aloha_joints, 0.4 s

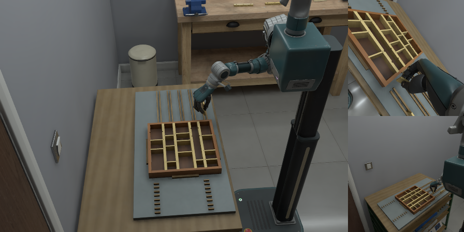R joints -17 31 -8 127 24 -69 2, 366 -176 926, -5 -6 -100, 93 37 -6, 1, tips 14 40 124, 23 55 126, 6 56 125, -10 42 57, -22 42 52. Torso joints 864. Base. Camera 574 1251 2147, -3 -75 -66, -100 6 -2
[-0.304, 0.535, -0.133, 2.225, 0.413, -1.205, 0.034, 0.01, 0.014, 0.040, 0.124, 0.023, 0.055, 0.126, 0.006, 0.056, 0.125, -0.010, 0.042, 0.057, -0.022, 0.042, 0.052, 0.864, 0.000, 0.000, 0.000]

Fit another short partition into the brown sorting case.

[-0.020, 0.559, -0.389, 2.115, 0.564, -1.329, -0.240, 0.00, 0.017, 0.058, 0.117, 0.021, 0.046, 0.122, 0.006, 0.048, 0.121, -0.011, 0.042, 0.057, -0.021, 0.042, 0.051, 0.864, 0.000, 0.000, 0.000]
